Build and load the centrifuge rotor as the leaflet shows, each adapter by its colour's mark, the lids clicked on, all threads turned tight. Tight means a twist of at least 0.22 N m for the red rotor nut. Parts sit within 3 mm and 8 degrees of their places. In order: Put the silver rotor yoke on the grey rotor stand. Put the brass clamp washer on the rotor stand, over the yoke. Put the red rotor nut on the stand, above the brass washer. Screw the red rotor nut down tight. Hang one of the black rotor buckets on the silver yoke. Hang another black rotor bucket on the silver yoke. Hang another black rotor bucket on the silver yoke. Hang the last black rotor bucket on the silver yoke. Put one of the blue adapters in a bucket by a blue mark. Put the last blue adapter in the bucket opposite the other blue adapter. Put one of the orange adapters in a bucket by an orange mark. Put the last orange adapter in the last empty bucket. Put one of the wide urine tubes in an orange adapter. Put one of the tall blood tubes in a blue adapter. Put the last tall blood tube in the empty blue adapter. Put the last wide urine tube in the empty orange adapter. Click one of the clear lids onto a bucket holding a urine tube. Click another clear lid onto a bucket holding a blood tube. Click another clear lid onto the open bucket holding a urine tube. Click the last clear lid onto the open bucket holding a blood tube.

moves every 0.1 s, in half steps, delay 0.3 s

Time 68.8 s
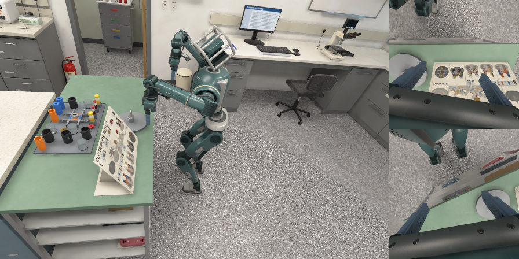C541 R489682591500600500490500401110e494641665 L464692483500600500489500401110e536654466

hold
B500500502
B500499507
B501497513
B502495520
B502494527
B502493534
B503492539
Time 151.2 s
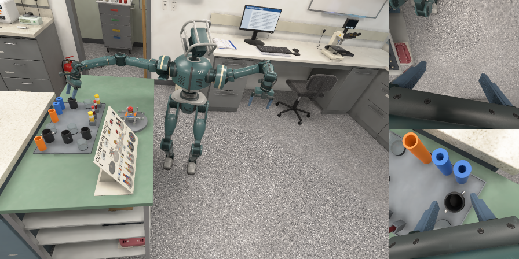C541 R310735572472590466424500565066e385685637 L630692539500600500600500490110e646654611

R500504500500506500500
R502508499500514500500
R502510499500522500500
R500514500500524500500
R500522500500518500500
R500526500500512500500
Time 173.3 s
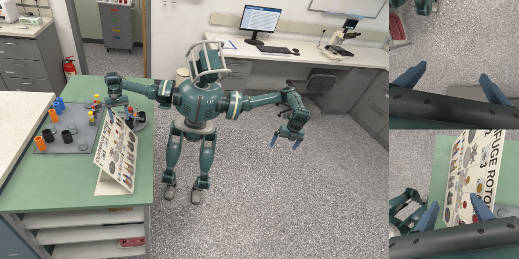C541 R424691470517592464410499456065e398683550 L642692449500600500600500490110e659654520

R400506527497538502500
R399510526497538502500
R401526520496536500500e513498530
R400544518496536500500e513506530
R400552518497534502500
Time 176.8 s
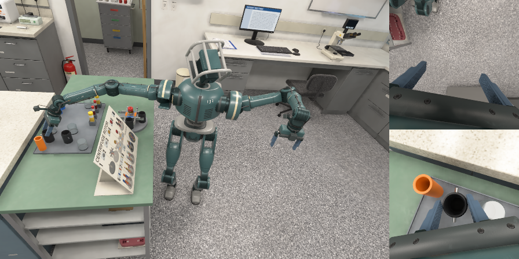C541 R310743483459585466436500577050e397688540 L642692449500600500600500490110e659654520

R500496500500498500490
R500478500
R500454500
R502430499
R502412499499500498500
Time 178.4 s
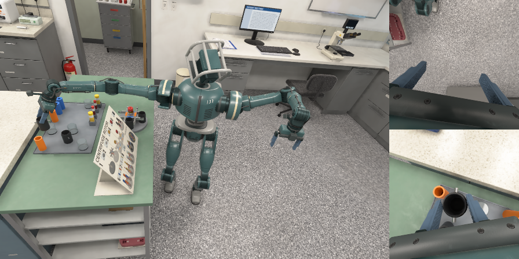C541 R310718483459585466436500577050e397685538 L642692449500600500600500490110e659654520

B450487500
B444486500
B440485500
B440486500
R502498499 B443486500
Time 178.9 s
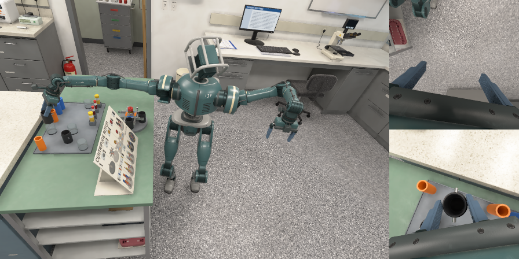C541 R308718501459585466436500577050e394685557 L640692467500600500600500490110e656654538

B447487500
B456489500
B466492500
B477495500
B490498500
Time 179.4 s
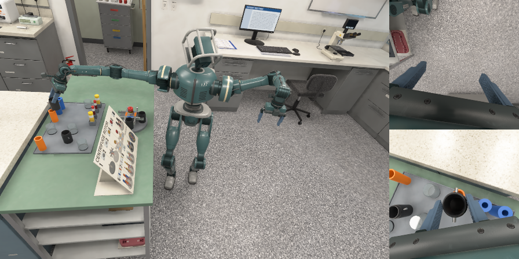C541 R303718534459585466436500576050e390685589 L635692500500600499600500490110e651654571

hold
hold
hold
R499498503500502500500
hold
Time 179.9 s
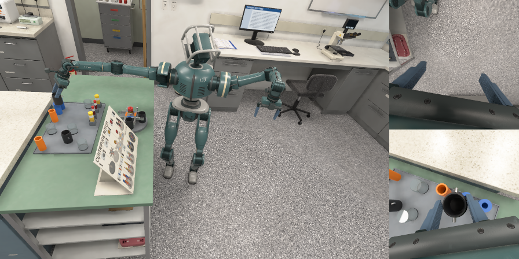C541 R301718545459585466436500576050e388685600 L633692511500600499600500490110e650654582

hold
hold
R530496499500490500500
R563494496500478500500
R584492498500470500500
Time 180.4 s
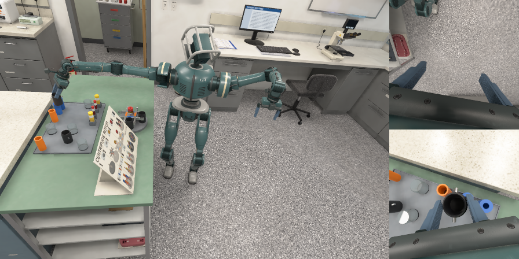C541 R301718545459585466436500577050e388685600 L633692510500600500600500490110e650654582

R596492495499466498500
R602492497499464498500
R604492496499464498500e518502563
R602492497499464498500
R602492497499462498500
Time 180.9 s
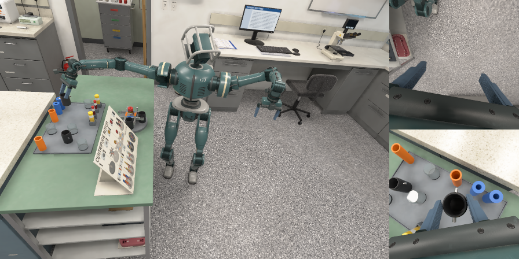C541 R318717544466585459422499563050e391684617 L633692510500600500600500490110e650654582

R602496497502462499500
R602496497500464500500
R602496497499464498500e517510534
R603498498499464498500e516514528
R605504497499464498500
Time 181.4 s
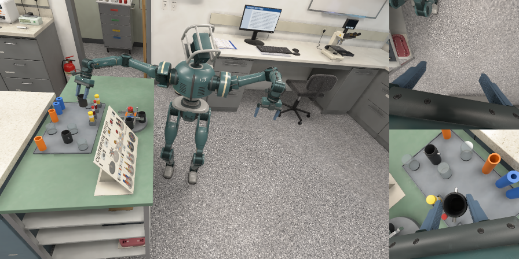C541 R346715544482585450406499533050e396684633 L633692510500600500600500490110e650654582

R605510497500464500500
R602514497500464500500
R601516499501464497500e509510516
R598516499501464497500e509512511
R590516499500468500500e507508505
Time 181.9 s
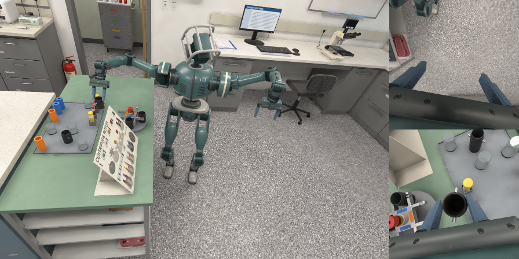C541 R374716543499585447400499501050e401686641 L633692510500600500600500490110e650654582

R572516500500474500500e505506509
R547516501499482498500
R523510500
R507504500500498500500
R500500500
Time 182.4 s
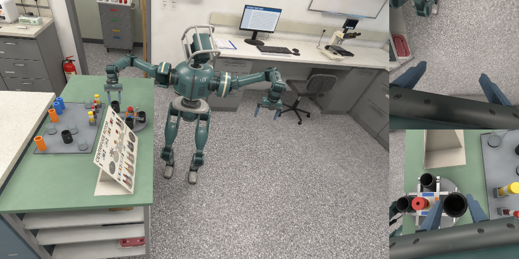C541 R398721543515585450404499471050e403688644 L634692510500600500600500490110e650654582

hold
hold
R504500500
R508504498500498500500
R506508499
R502512499
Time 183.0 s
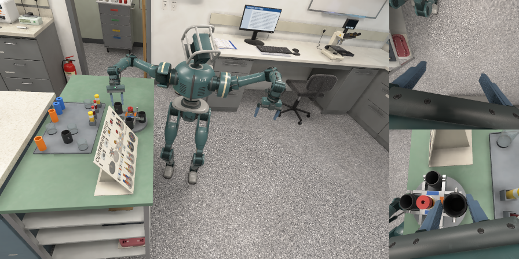C541 R401723543517585450406500467050e403688644 L633692510500600500600500490110e650654582

R498520501
R498528501
R500536500
R501540502
R499542503
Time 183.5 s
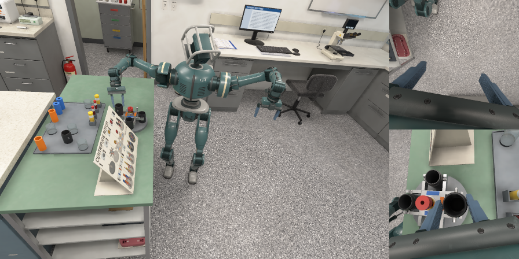C541 R402726543518585450406500466050e404688644 L633692510500600500600500490110e650654582

R499540503e500506500 Le500500500
R500530500
R500518500
R500508500
R500502500
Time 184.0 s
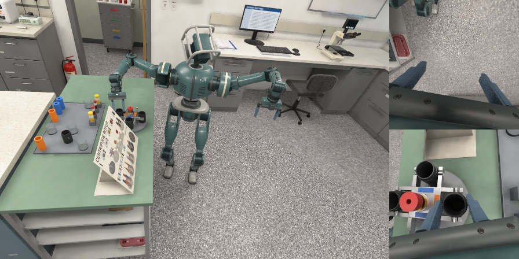C541 R402737543518585450406500466050e404688645 L633692510500600500600500490110e650654582

hold
hold
R500502500500500500512
hold
hold
hold
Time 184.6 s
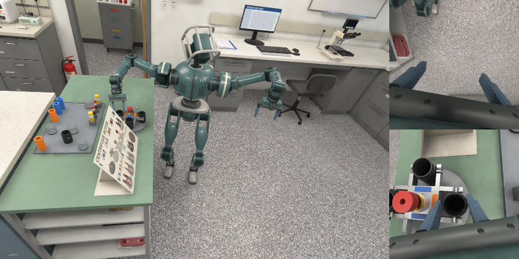C541 R402739543518585450406500466050e404688645 L634692510500600500600500490110e650654582

R499488498
R494462494
R475456477499504498500
R450476453496510498500
R430494434495514499504e466506446
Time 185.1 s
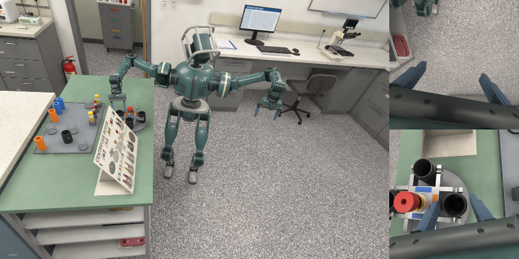C541 R402737543518585450406500466062e404688645 L633692510500600500600500490110e650654582

R421500428493514500500e465508439
R421500428490514499500
R421502428493516500500
R420502429493516500500
R420502429491516501500
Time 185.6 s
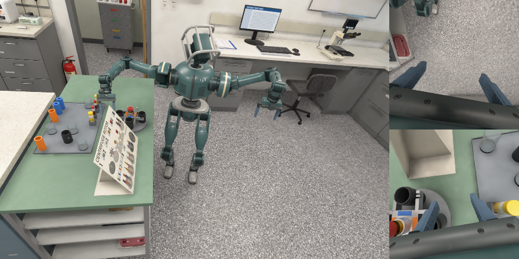C541 R386732528514582444403500476066e397688633 L633692510500600500600500490110e650654582

R420502429491516501500
R420502429492516502500
R419502427492516502500
R417500428492516502500
R418500430492514502500
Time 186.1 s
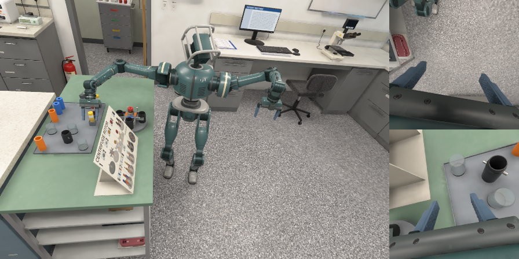C541 R365733508507578437401501490066e390688614 L633692510500600500600500490110e650654582

R422500432492514502500
R434504441494514501500
R453512458497510502500
R470512476497506502500
R486508492
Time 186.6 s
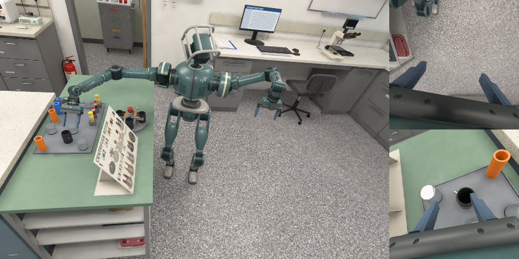C541 R343733488498573432400501503066e389688589 L633692510500600500600500490110e650654582

hold
hold
hold
R500506500501494502500
R500514500501488502500
